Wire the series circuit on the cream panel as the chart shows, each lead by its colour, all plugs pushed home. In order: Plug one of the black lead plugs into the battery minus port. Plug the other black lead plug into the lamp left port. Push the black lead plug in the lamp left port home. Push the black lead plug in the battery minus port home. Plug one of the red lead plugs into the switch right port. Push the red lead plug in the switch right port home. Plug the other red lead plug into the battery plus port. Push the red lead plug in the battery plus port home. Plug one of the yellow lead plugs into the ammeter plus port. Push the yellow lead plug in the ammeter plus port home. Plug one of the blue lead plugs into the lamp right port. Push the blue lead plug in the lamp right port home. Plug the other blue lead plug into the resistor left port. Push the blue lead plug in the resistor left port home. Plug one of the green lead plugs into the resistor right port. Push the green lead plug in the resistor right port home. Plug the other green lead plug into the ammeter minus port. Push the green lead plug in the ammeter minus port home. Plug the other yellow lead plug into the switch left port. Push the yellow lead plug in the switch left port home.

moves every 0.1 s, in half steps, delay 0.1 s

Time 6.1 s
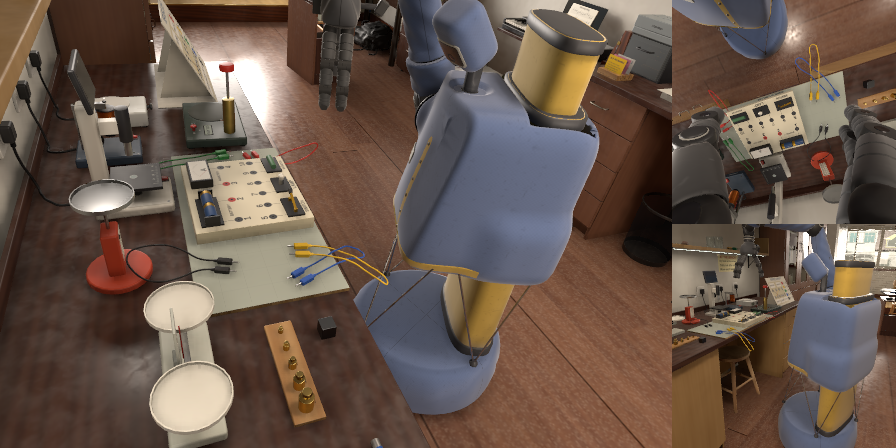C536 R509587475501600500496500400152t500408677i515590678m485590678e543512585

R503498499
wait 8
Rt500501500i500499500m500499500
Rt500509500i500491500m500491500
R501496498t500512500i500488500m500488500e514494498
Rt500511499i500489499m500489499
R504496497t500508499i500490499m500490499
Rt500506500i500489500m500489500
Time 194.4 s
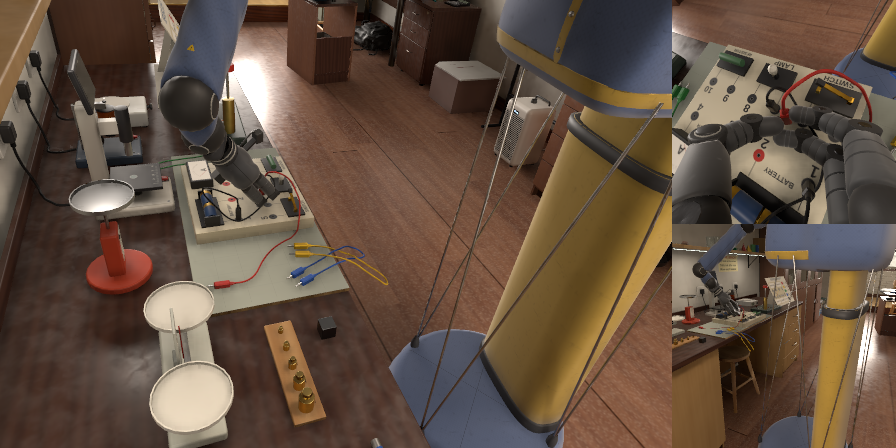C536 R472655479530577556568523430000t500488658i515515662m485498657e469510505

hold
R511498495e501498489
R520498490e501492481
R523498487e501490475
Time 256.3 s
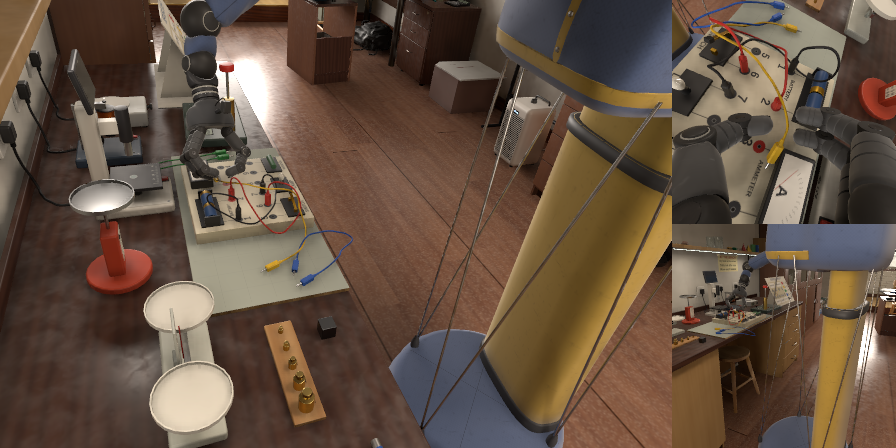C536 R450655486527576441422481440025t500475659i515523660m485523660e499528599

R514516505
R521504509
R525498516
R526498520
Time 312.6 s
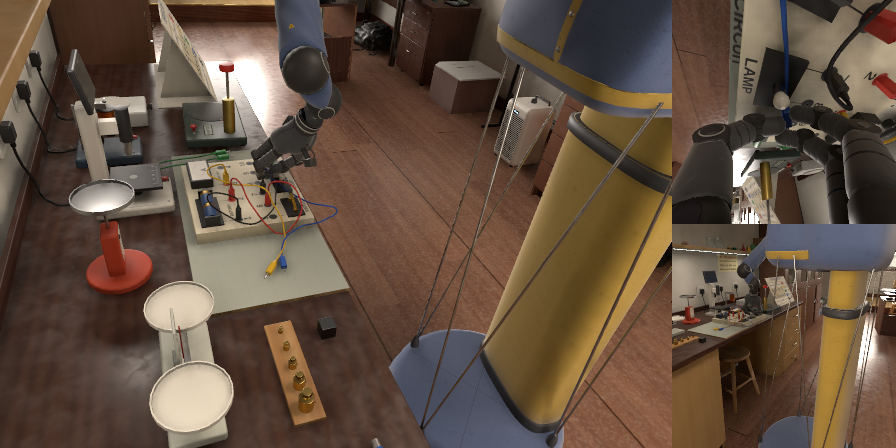C536 R475658506454584529423479439000t500490659i515516663m485500658e478522562

Rt500509496i500480487m500496497
Rt500512493i500479486m500495496
Rt500514491i500478486m500494495
Rt500515490m500493494
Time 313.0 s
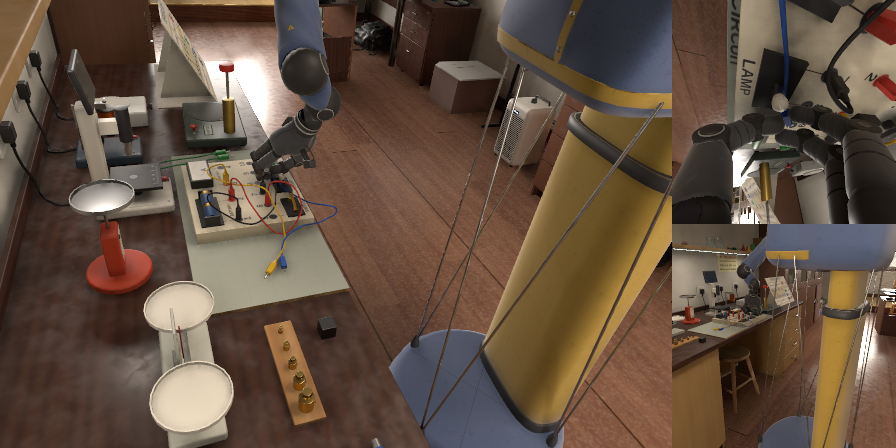C536 R474659506454584529423479439000t500489661i515515662m485500658e478523562

Rt500513492i500481489m500494495
Rt500505497i500492496m500498498
R503498497t500499500i500501500m500501500
R503500497t500498500i500502500m500502500
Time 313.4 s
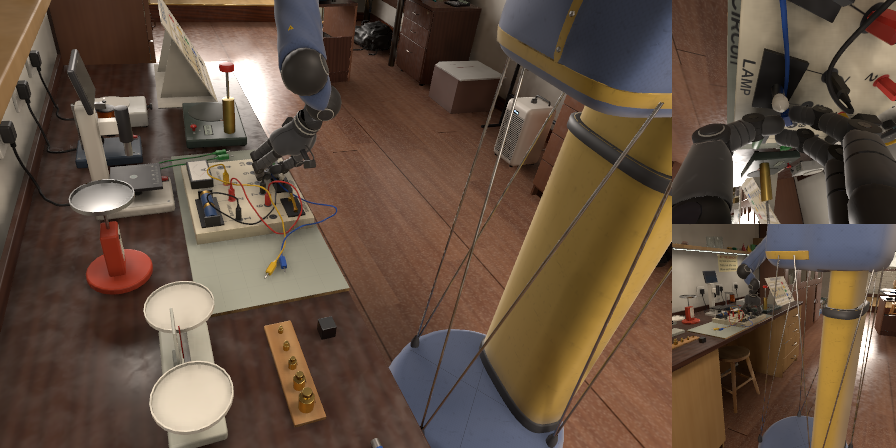C536 R475659506454584529423479439000t500489661i515515662m485500658e478523562

R503504497t500496500i500503500m500504500e500500500
R504508499t500495500i500504500m500505500
R504506499t500493500i500507499m500513501
R504504499t500495498i500503499m500513501
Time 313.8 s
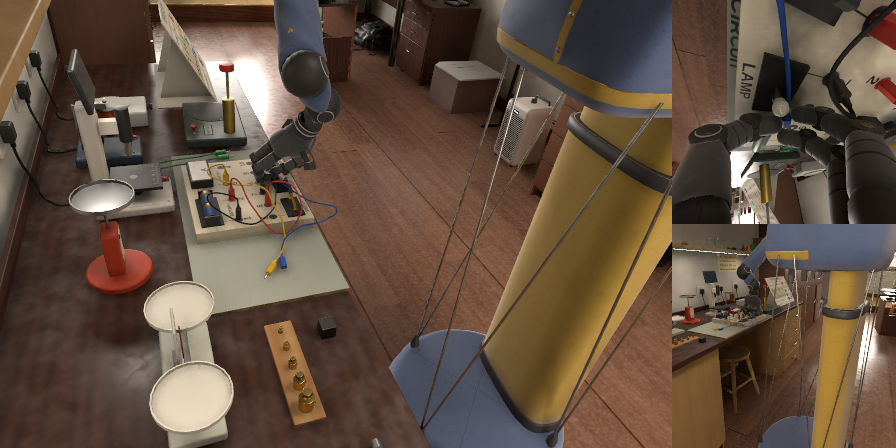C536 R475660506454584529423479439004t500484661i515518661m485505658e478523561

Rm500510501
Rt500498499m500505501
R504498499i500499500
Rt500501500
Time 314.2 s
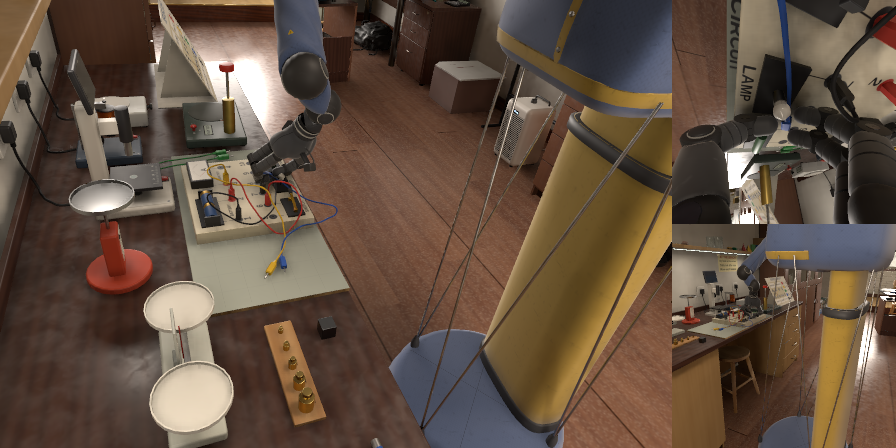C536 R475661506454584529423479439015t500481659i515521660m485516660e478523561

Rt500501500
hold
hold
R500498500498516492500
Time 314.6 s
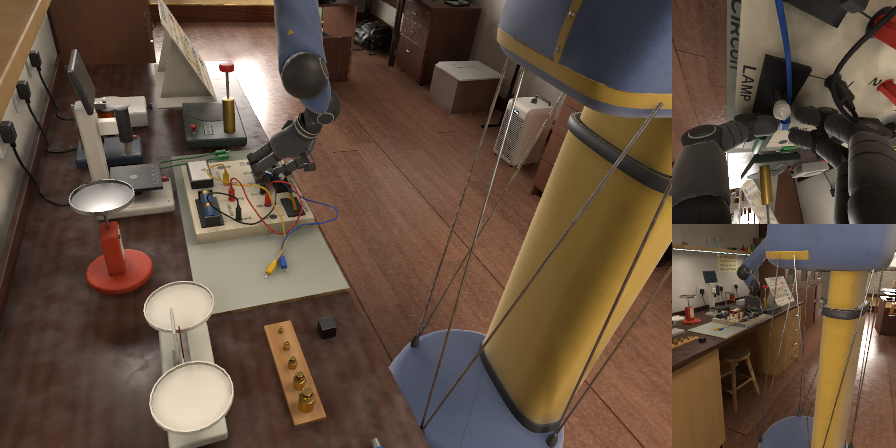C536 R475661506454584529423479439014t500482659i515521660m485516660e478523561

R495496504497536482500t500501500i500498499m500499500e498484509
R493496506497534482500t500504500i500495500m500495500e495474504
R496496501t500504500
Rt500504500i500496500m500495500
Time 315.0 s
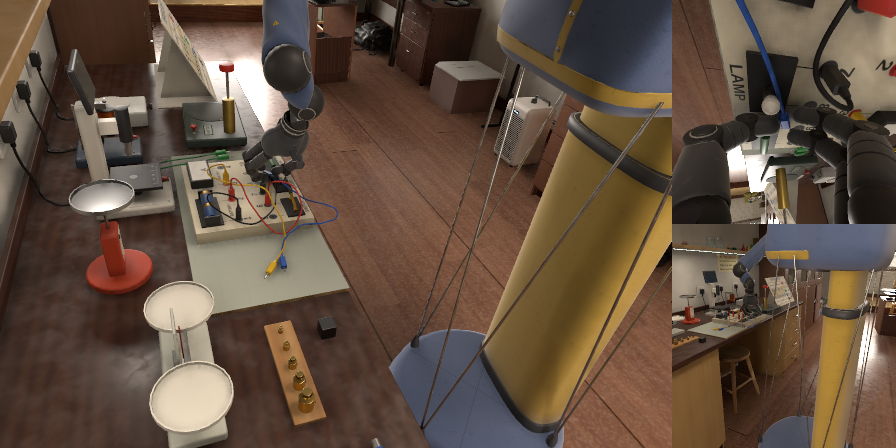C536 R474661507468588535412486455008t500485659i515517660m485513660e477520561

R504496499500502500500t500504500i500495500m500502500
hold
Rt500500499i500499500m500499500
Rt500505496i500495497m500492497
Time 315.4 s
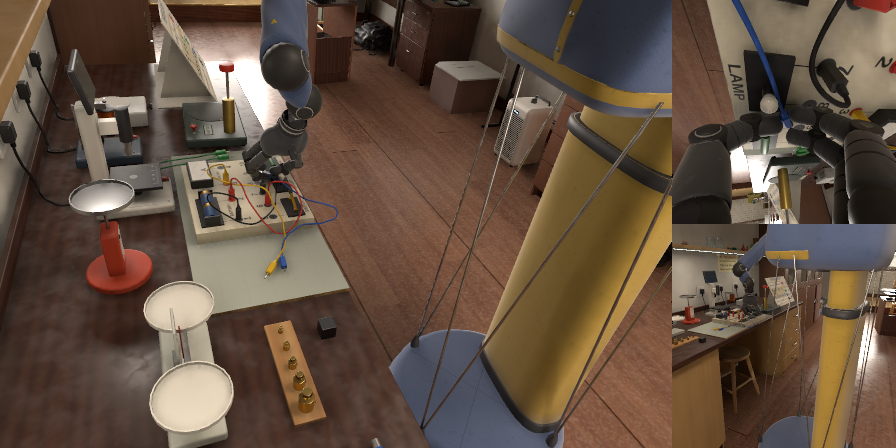C536 R474660507469588535411486456005t500487659i515515661m485514660e477520561

Rt500511492i500490494m500487494
Rt500514490i500488492m500487493
Rt500511493i500489494m500494497
R501492498t500508496i500490496m500498501
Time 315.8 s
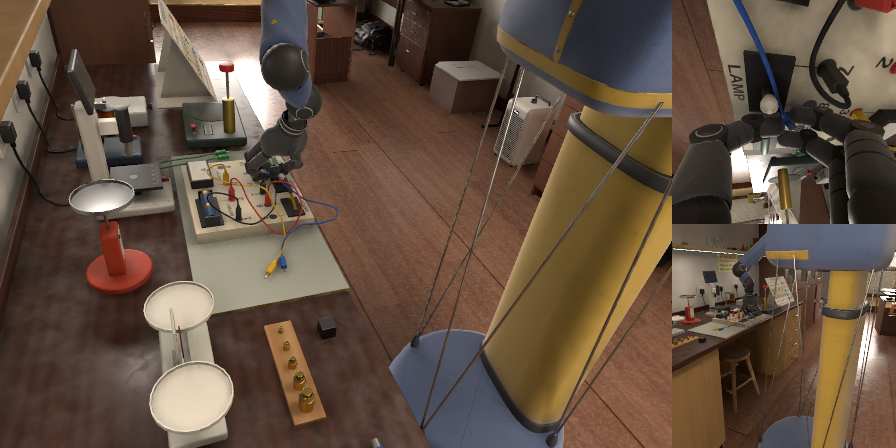C536 R474661507469588535411486456000t500490657i515515659m485502655e477520561

R501486498t500504498i500493498m500502502
R500476500t500504498e494474502
R497468503i500492497m500501501e488454493
R497472503t500505497m500499500e488454493
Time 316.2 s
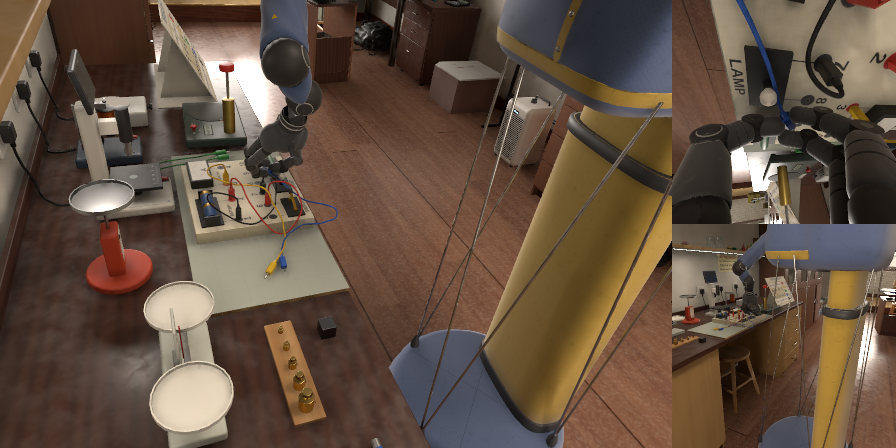C536 R473657507468588535411486456000t500489658i515515660m485504657e475515560

hold
hold
hold
R499490498484508488500e515472556
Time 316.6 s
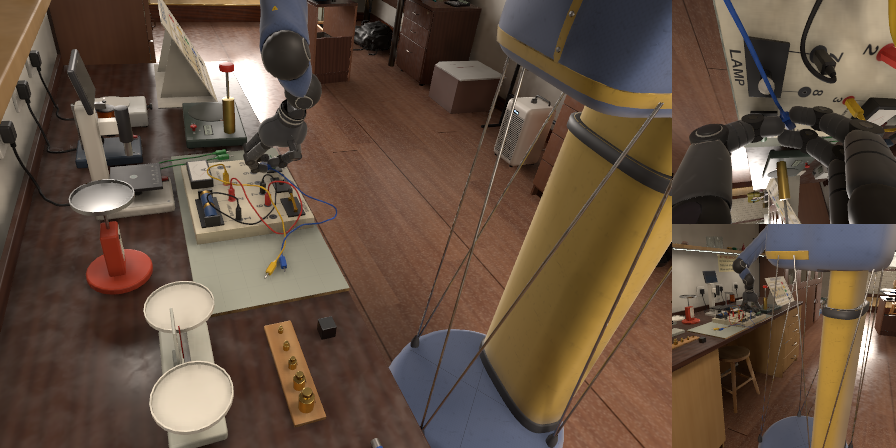C536 R473655508469588535411486456000t500489658i515515660m485503657e475512559

R498482494469516477500e534456615
R494474493459520472500t500506497i500490496m500499500e553460647
R496476495455520467500t500508496i500489495m500498499e565476646
R492476492453520465500t500509494i500488494m500497498
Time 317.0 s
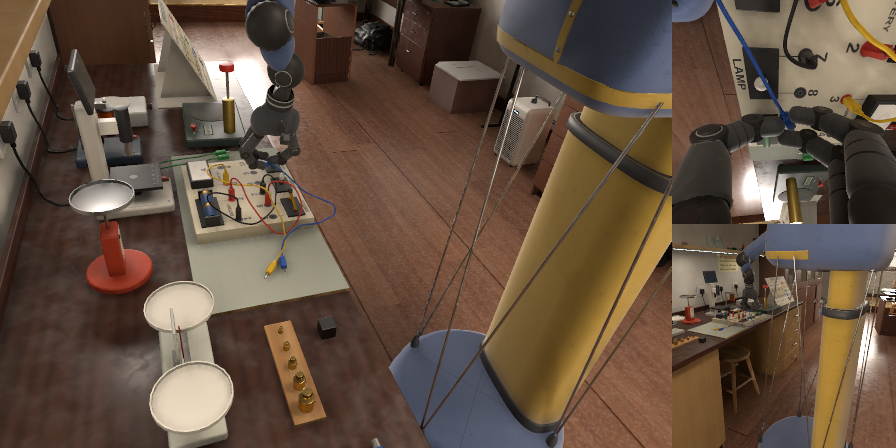C536 R473652507490598515405494471000t500490658i515514660m485503657e483504583

R491478490451520466500t500511494i500487493m500496498
R492482488450520468500t500512492i500485492m500495497
R495488489448520471500t500513491i500484491m500494496
R497496490446520471500e568524583
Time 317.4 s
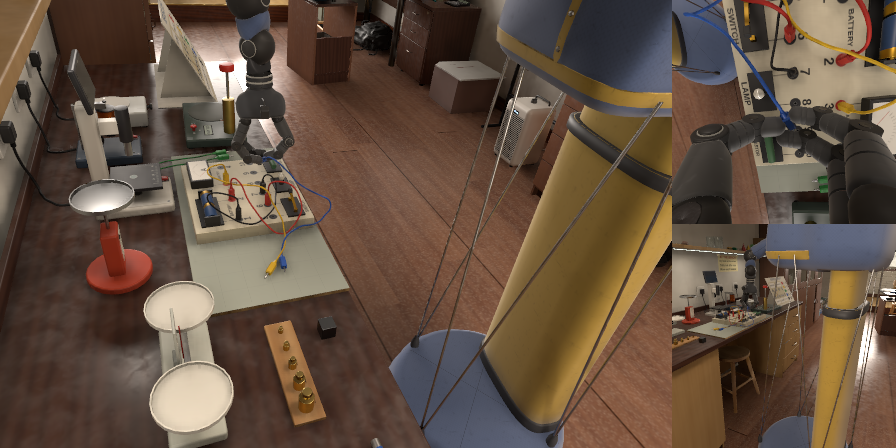C536 R472650504512598482402509485000t500490658i515514660m485502656e497506604

R500502492445522474500t500514492i500483491m500494497e565530571
R498504492446522476500
R500506494446520478500
R500512494452518482500
